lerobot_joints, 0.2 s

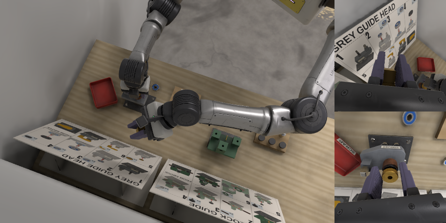R joints 49 10 -34 73 -147 110 173, 619 -136 107, 0 0 -100, -61 79 0, 35. L joints 80 19 -71 73 -126 49 27, 750 25 321, 72 -42 -56, -51 -86 0, 22. Torso joints 485. Camera 859 267 1237, -22 -23 -95, -71 71 0
{"right_j1.pos": 49.3, "right_j2.pos": 9.7, "right_j3.pos": -34.0, "right_j4.pos": 72.7, "right_j5.pos": -146.7, "right_j6.pos": 110.3, "right_j7.pos": 172.8, "right_grip.pos": 37, "left_j1.pos": 80.0, "left_j2.pos": 18.9, "left_j3.pos": -71.5, "left_j4.pos": 72.7, "left_j5.pos": -126.3, "left_j6.pos": 49.2, "left_j7.pos": 27.1, "left_grip.pos": 23, "t1.pos": 485.4}

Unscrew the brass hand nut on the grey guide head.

{"right_j1.pos": 49.4, "right_j2.pos": 9.8, "right_j3.pos": -34.0, "right_j4.pos": 72.4, "right_j5.pos": -146.6, "right_j6.pos": 110.4, "right_j7.pos": 172.7, "right_grip.pos": 0, "left_j1.pos": 80.0, "left_j2.pos": 18.8, "left_j3.pos": -71.5, "left_j4.pos": 72.6, "left_j5.pos": -126.2, "left_j6.pos": 49.2, "left_j7.pos": 27.0, "left_grip.pos": 0, "t1.pos": 485.4}
